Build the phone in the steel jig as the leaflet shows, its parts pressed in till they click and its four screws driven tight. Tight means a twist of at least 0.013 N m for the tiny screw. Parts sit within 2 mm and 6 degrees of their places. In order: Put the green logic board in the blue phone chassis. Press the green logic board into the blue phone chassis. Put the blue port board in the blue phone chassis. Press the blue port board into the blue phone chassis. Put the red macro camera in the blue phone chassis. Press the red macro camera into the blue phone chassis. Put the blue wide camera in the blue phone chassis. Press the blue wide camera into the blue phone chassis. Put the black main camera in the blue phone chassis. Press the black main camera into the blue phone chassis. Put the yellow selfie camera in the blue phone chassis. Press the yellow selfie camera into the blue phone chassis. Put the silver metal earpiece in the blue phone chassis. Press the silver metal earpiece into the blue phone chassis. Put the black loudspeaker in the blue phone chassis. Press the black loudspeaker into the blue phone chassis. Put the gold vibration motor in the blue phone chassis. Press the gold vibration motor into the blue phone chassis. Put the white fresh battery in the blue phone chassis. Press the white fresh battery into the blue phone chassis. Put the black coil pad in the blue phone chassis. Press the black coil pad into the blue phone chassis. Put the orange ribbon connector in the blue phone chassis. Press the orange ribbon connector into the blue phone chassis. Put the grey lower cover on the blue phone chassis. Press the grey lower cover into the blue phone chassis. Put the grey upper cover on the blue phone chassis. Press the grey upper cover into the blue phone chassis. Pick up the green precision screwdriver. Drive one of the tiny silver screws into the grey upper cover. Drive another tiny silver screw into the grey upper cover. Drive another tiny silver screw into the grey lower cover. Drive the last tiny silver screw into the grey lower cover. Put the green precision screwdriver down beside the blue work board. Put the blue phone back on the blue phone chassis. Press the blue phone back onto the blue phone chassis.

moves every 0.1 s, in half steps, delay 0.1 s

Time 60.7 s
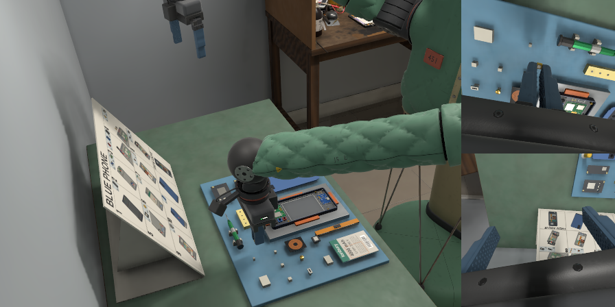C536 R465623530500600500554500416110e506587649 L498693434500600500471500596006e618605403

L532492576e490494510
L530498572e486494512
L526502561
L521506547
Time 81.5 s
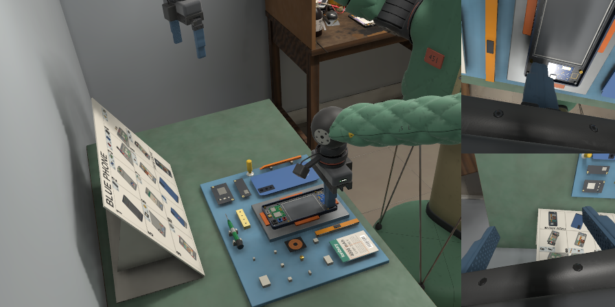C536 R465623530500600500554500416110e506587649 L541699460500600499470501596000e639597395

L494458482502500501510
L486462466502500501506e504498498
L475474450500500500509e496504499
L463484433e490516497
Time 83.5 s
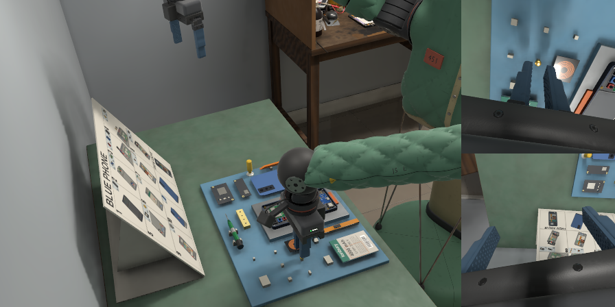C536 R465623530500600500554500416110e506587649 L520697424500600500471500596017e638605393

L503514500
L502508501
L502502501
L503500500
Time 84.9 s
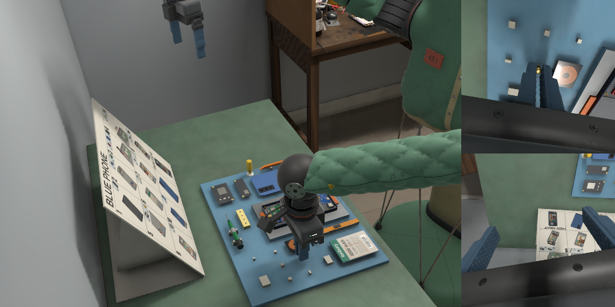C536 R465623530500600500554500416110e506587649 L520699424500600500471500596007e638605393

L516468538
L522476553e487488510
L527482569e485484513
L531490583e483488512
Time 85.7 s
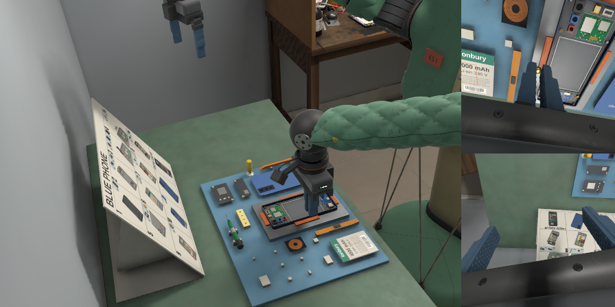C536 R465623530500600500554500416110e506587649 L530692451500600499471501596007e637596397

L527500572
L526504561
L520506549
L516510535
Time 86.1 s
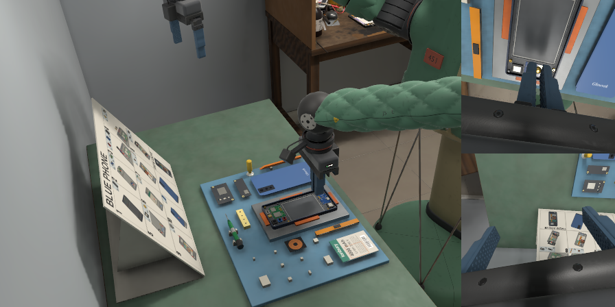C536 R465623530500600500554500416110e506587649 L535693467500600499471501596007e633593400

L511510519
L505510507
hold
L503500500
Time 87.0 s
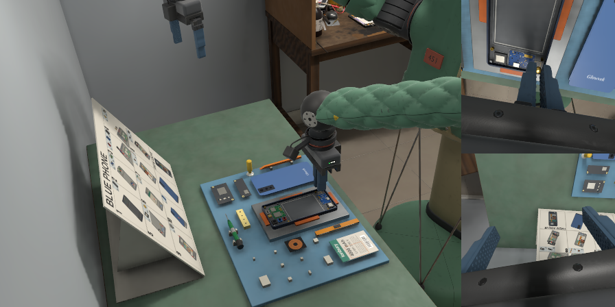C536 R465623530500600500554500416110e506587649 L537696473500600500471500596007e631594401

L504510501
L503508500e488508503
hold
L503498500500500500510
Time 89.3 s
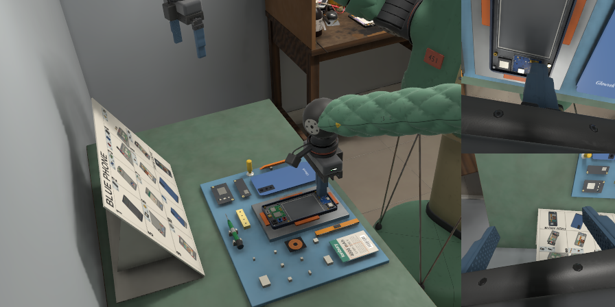C536 R465623530500600500554500416110e506587649 L538699471500600500471500596000e631596400

hold
hold
L503506500
L503500500
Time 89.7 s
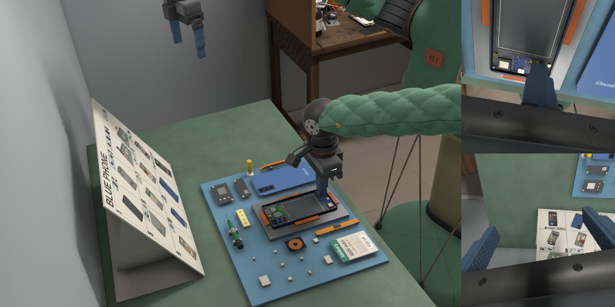C536 R465623530500600500554500416110e506587649 L538699471500600500471500596000e631596400

L504488498
L505474497500502500500e502494501
L507466488500508500500e510494497
L509468479500516500513e515502491
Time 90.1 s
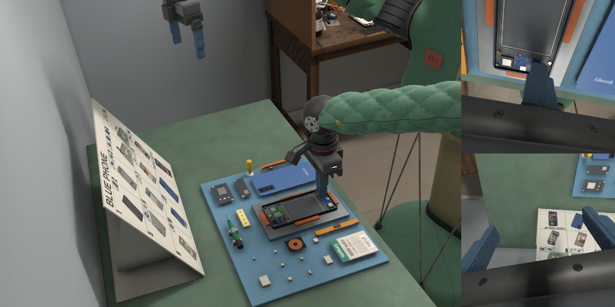C536 R465624530500600500554500416110e506587649 L538696470500600500472500596000e632595400

L512476466500530500500e524510483
L513480454500544500532e531518476
L516488444500554500500e535530472
L519492436500560500518e538534471
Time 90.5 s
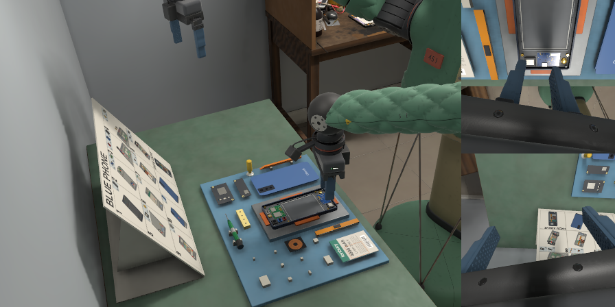C536 R465623530500600500554500416110e506587649 L540691462500600500498500600032e639595396

L520494432500564500500e543534471
L522496430500564500519e541534474
L522498430500564500500e539532477
L519500434500564500519e534532479
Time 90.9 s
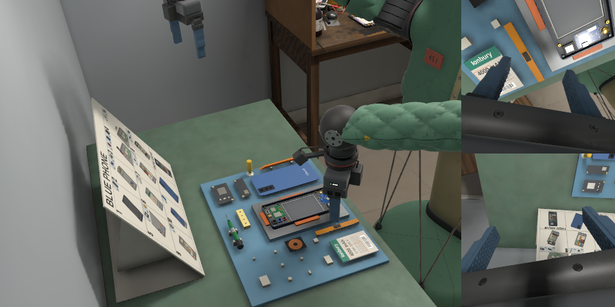C536 R465623530500600500554500416110e506587649 L544691447500600500545500589069e651601390

L517502442499564502500e529530482
L515502451499562502504e521528486
L513504457500562500500e513526490
L510508465500556500500
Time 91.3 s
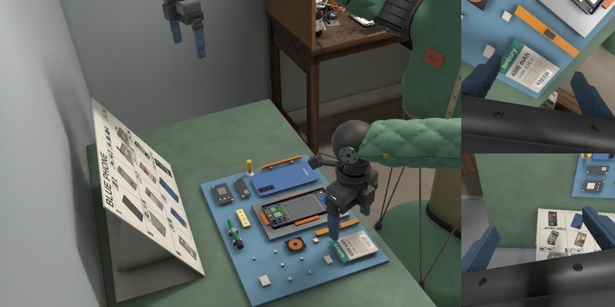C536 R465623530500600500554500416110e506587649 L547692434500600500581500558093e660607385

L510510475500544500500
L507510485498532499500
L503508492497518500500
L501506498499506502500
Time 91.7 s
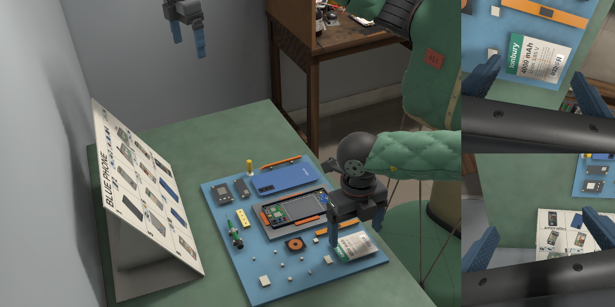C536 R465623530500600500554500416110e506587649 L549694429500600500595499531093e663611383

hold
L502498501500500500500
L502498501
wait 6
L500498503
hold
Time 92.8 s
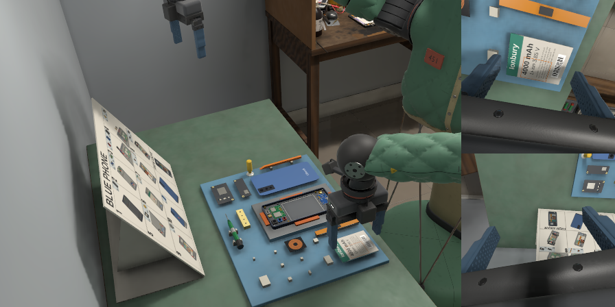C536 R465623530500600500554500416110e506587649 L549695429500600500596500530093e664611383

hold
L503496500
L503498500
L502506501
L502514501
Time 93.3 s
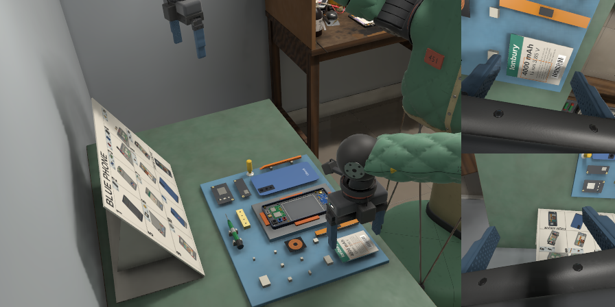C536 R465623530500600500554500416110e506587649 L549696429500600500596500530093e663611383

L501518498e484508500
L501518498
L502514501
L502510501
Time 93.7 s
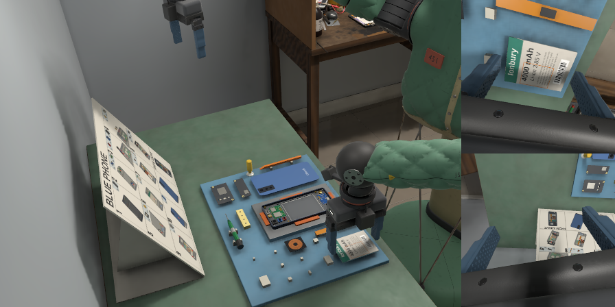C536 R465623530500600500554500416110e506587649 L548700429500600500596500530093e662613383

hold
L503500500
L504498501500500500460
L503498502500500500460
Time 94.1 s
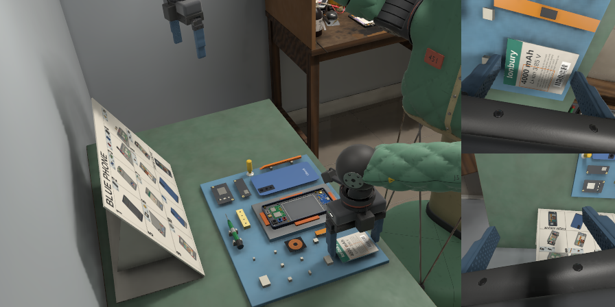C536 R465623530500600500554500416110e506587649 L548701429500600500596500530093e662613383

L502498501500500500460
L502498501500500500490
L502498501500500500490
L502498501500500500490
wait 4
L503488500
L502478501
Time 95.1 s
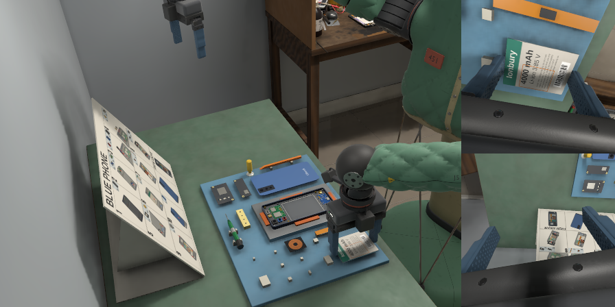C536 R465623530500600500554500416110e506587649 L548701429500600500596500530084e662613383

L495468509
L489462517e475486509
L478466531e459482514
L467472548e442484518
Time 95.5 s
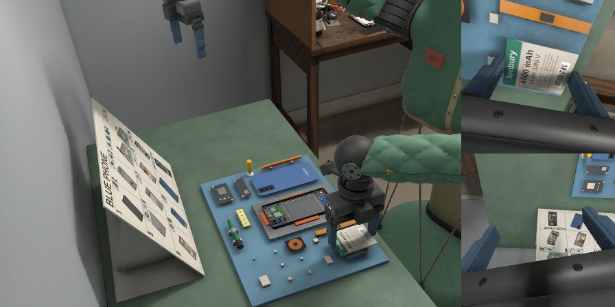C536 R465623530500600500554500416110e506587649 L547696431500600500595500530084e661611384

L459484562e427490522
L452490571e415492527
L449496572e413496531
L450498570e418500530
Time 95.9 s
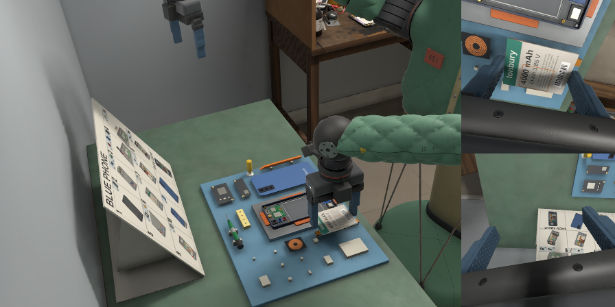C536 R465623530500600500554500416110e506587649 L538692443500600500596500530084e648607388

L458498563e423502531
L466500552e436504526
L473506540e448508520
L481508528
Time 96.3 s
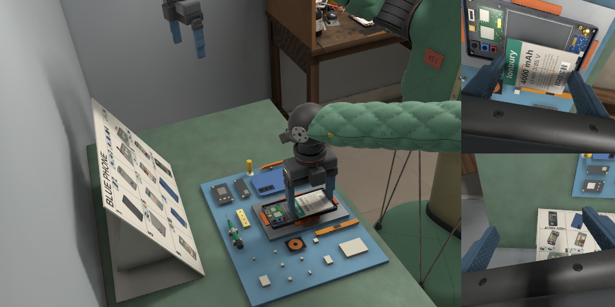C536 R465623530500600500554500416110e506587649 L528692457500600500596500530084e634605395

L490510515
L498510506
hold
hold
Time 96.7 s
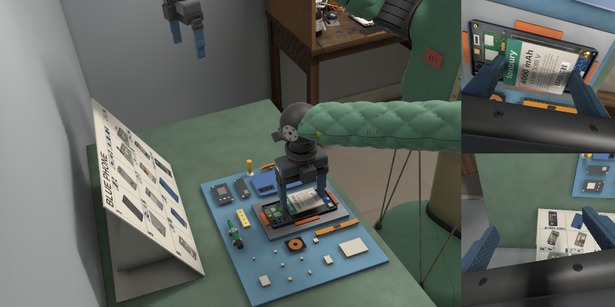C536 R465623530500600500554500416110e506587649 L525695461500600500595500530084e629606397

hold
hold
L503498500
L504498498
hold
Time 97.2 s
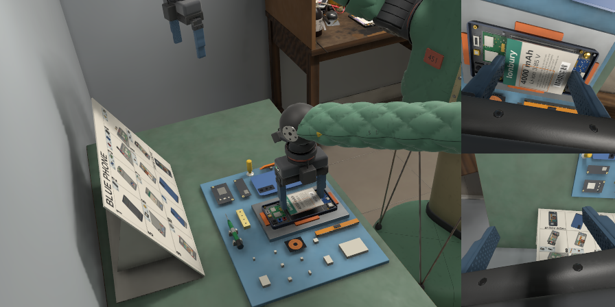C536 R465623530500600500554500416110e506587649 L525695462500600500596500530084e629606397

hold
hold
L503502500
L503506500
L504510498
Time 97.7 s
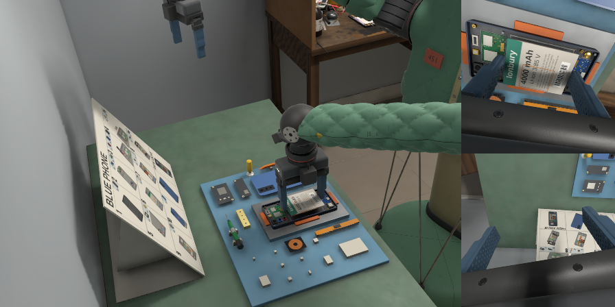C536 R465623530500600500554500416110e506587649 L525696461500600500596500530084e629606397

L504510498
L503508500
L503504500
hold
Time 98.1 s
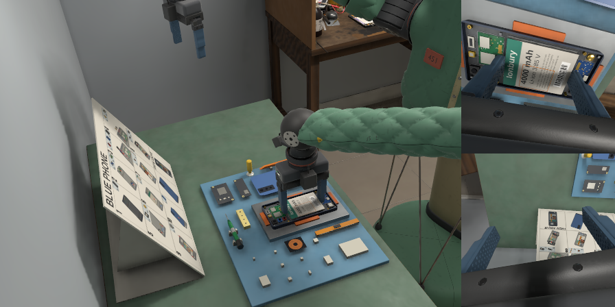C536 R465623530500600500554500416110e506587649 L525698461500600500596500530084e628608396

L503500500500500500510
L503500500500500500505
hold
hold
hold
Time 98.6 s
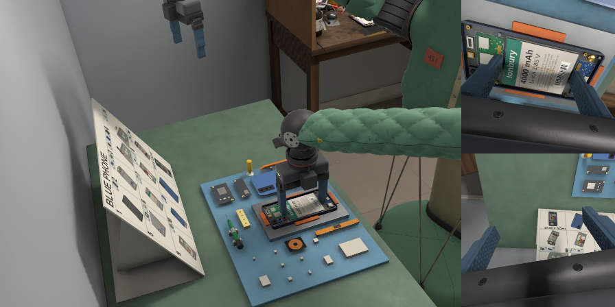C536 R465623530500600500554500416110e506587649 L525699461500600500596500530089e628608396

hold
L503492500
L503488500
hold
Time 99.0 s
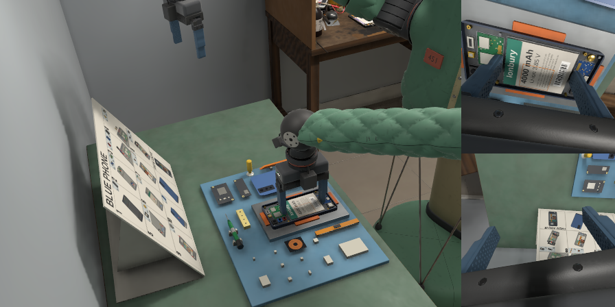C536 R465623530500600500554500416110e506587649 L525698461500600500596500530089e628608396

hold
L503498500500500500460
L502498501500500500460
L502496501502500501460
L503496500502500501460
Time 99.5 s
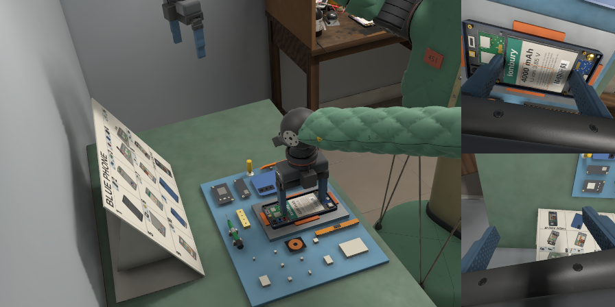C536 R465623530500600500554500416110e506587649 L525698461500600500596500530078e628608396

L504498498500500500473
hold
hold
hold
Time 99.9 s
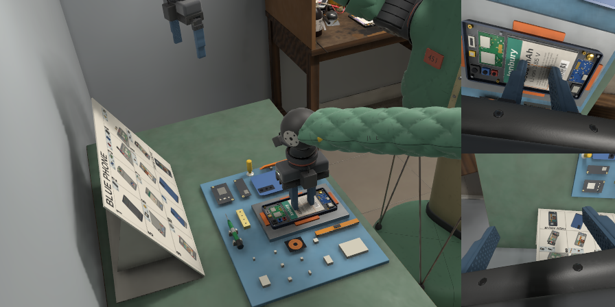C536 R465623530500600500554500416110e506587649 L525698461500600500596500530030e629608396

hold
L503502500
L503510500e486508505
L503514500
L503520500
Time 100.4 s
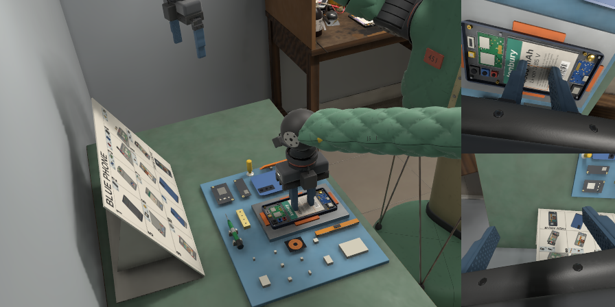C536 R465623530500600500554500416110e506587649 L525699461500600500596500530030e628608396

hold
hold
L503508500
L503496500
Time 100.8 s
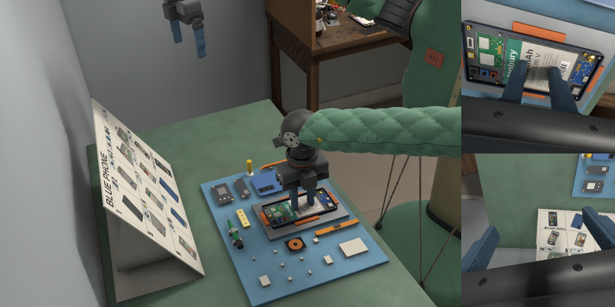C536 R465623530500600500554500416110e506587649 L525699461500600500596500530030e628608396

L502478494
L500460487500500500506
L496458469e506492499
L490468451499500502512e508500496
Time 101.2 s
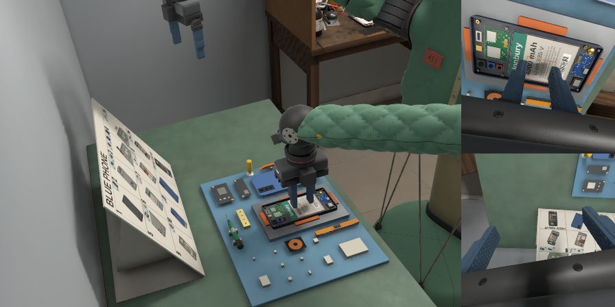C536 R465624530500600500554500416110e506587649 L524694459500600500596500529035e630607396

L485482432e505512494
L482494420500500500506e505520491
L482500422e502522491
L485506435e497522495
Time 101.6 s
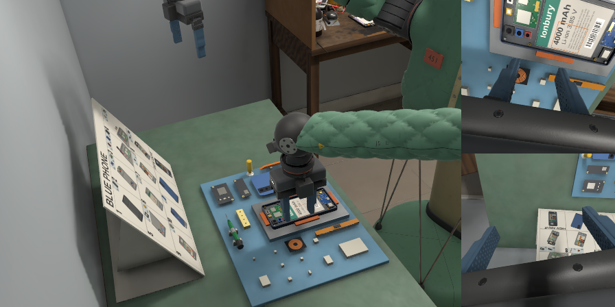C536 R465623530500600500554500416110e506587649 L520691444500600500596500529048e633607394

L488512450e492522497
L495516468e488522499
L498514483
L502510494
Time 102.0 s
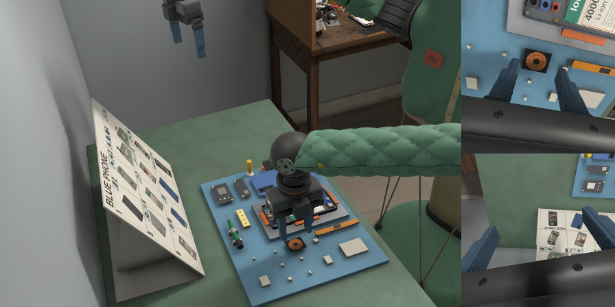C536 R465623530500600500554500416110e506587649 L518694434500600500596500529048e635610393

L503506500
hold
hold
hold
L501504498
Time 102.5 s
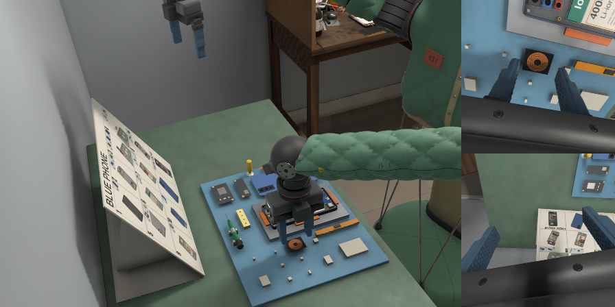C536 R465623530500600500554500416110e506587649 L518696434500600500596500529048e634611392

L500514500
L502520501
L503520500502502501500
L503514500
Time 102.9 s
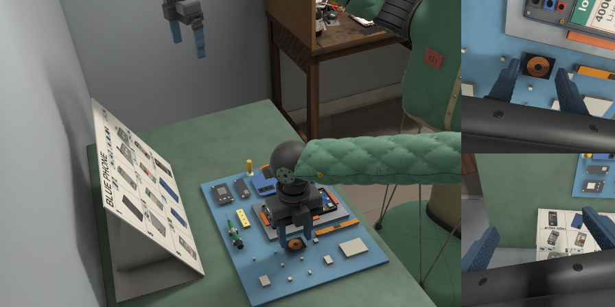C536 R465623530500600500554500416110e506587649 L517700434500600500596500529048e634612392

L503508500
L503502500
L503500500
L503498500500500500460
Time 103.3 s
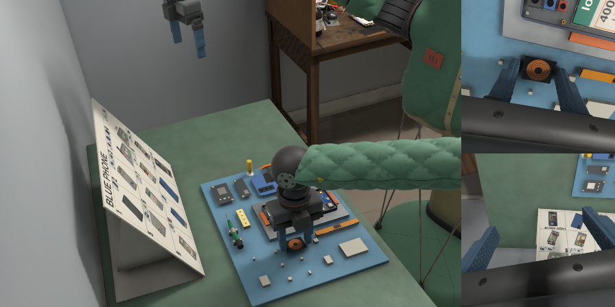C536 R465623530500600500554500416110e506587649 L518702434500600500596500529048e634614392

L503498500500500500460
L503498500500500500460
hold
L503496500500500500490
L503496500500500500490
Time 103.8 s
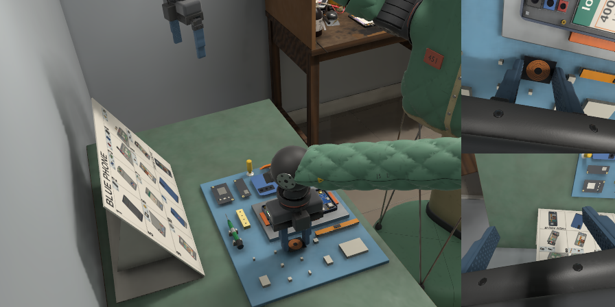C536 R465623530500600500554500416110e506587649 L518702434500600500596500529039e633614392

L503498500500500500490
L503498500
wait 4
L502484501e487496507
L503470502
L507460513
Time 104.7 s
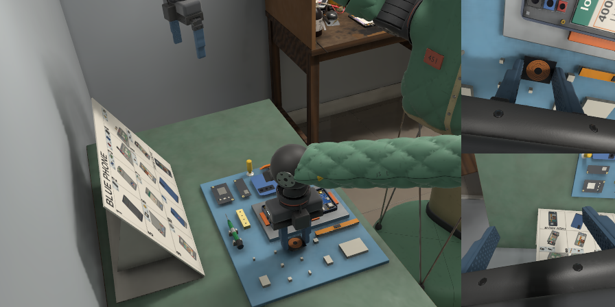C536 R465623530500600500554500416110e506587649 L517700434500600500596500529039e633613392

L513456525
L518464545
L525478563e483486512
L529492573
